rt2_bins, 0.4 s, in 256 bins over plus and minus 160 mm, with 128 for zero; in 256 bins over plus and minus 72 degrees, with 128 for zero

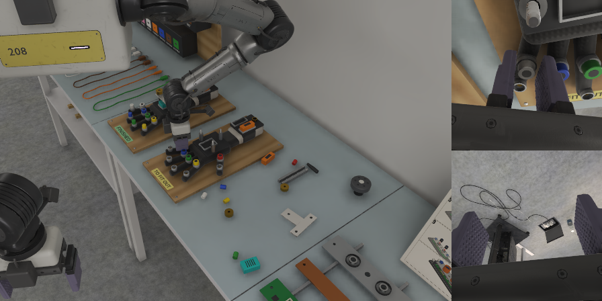R 518 13 336, 0 0 -100, 0 100 0, 94. L -119 241 54, 0 0 -100, 99 12 0, 24. Base. Camera 936 260 958, -74 8 -67, 12 99 -1

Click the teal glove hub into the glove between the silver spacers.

0 128 128 128 128 128 128 0 164 141 145 128 128 113 190 128 128 128
